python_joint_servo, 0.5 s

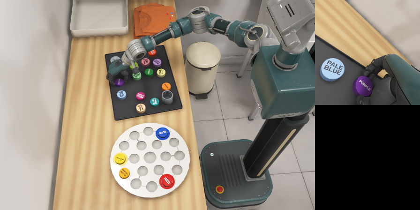R joints 52 56 -64 79 56 -45 24, 635 -331 26, 0 0 -100, 100 5 0, 40, tips 15 18 124, 24 74 125, 6 72 125, -10 40 66, -21 39 59. Torso joints 665. Base. Camera 532 599 1232, -5 -54 -84, -99 11 -1
arm.servo_j([0.904, 0.976, -1.110, 1.378, 0.985, -0.784, 0.414])
arm.gripper.move(0.040)
arm.move_thumb(0.015, 0.018, 0.124)
arm.move_index(0.024, 0.074, 0.125)
arm.move_middle(0.006, 0.072, 0.125)
arm.move_ring(-0.010, 0.040, 0.066)
arm.move_little(-0.021, 0.039, 0.059)
torso.move(0.665)
base.move(0.000, 0.000, 0.000)

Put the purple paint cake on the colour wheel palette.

arm.servo_j([0.924, 1.022, -1.093, 1.541, 0.956, -0.876, 0.477])
arm.gripper.move(0.023)
arm.move_thumb(0.016, 0.034, 0.121)
arm.move_index(0.023, 0.067, 0.124)
arm.move_middle(0.006, 0.067, 0.123)
arm.move_ring(-0.010, 0.040, 0.062)
arm.move_little(-0.020, 0.039, 0.056)
